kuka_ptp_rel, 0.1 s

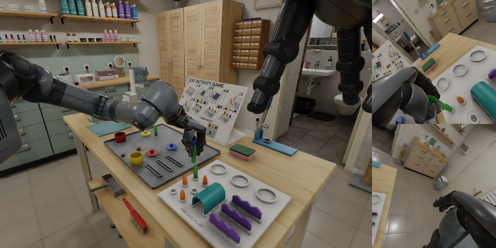R joints 89 67 -54 84 -103 85 -144, 649 -168 1264, 0 -1 -100, 100 0 0, 96, tips 17 -13 122, 29 106 123, 6 107 125, -18 107 121. L joints 35 49 -42 120 23 -103 87, 583 197 996, 0 -1 -100, -84 -55 1, 5, tips 16 -35 123, 25 -59 125, 6 -56 124, -14 -42 56. Torso joints 700. Camera 493 -353 1319, 11 92 -38, 99 -12 -1

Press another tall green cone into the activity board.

R: PTP_REL {A1 0.02, A2 -0.06, A3 -0.02, A4 -0.06, A5 -0.02, A6 0.00, A7 -0.01}
L: PTP_REL {A1 0.18, A2 -1.21, A3 -2.00, A4 -0.47, A5 -1.07, A6 1.65, A7 -0.50}
L: GRIP(0.0)
